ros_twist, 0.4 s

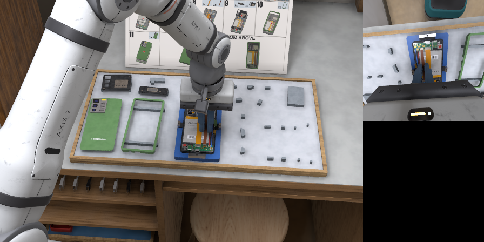R 530 -230 44, 0 0 -100, -12 99 0, 6. Base. Camera -281 -346 912, 68 14 -72, 19 -98 -1

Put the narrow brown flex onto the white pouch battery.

twist: {linear: {x: 0.000, y: 0.000, z: 0.004}, angular: {x: 0.00, y: 0.00, z: 0.00}}
gripper: {position: 0.021}
cmd_vel: {linear: {x: 0.000, y: 0.000}, angular: {z: 0.000}}
